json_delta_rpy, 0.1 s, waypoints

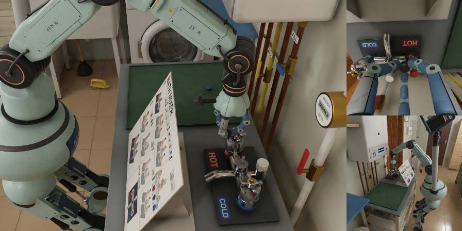R 544 -145 167, -1 0 -100, 52 86 0, 20, tips 0 -18 146, 15 9 146, -16 10 146. Base. Camera 349 -807 827, 4 75 -66, 100 -6 0

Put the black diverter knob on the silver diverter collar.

{"arm": {"position": {"x": 30.0, "y": -53.5, "z": -3.9}, "rotation": {"roll": -0.4, "pitch": -0.3, "yaw": 2.0}, "grip": 0.04, "thumb": {"thumb_x": 0.0, "thumb_y": 11.6, "thumb_z": -5.3}, "index": {"index_x": -16.8, "index_y": -8.3, "index_z": -9.0}, "middle": {"middle_x": 15.5, "middle_y": -9.0, "middle_z": -8.1}}, "base": {"forward": -0.5, "left": 0.1, "turn_left": 0.0}}
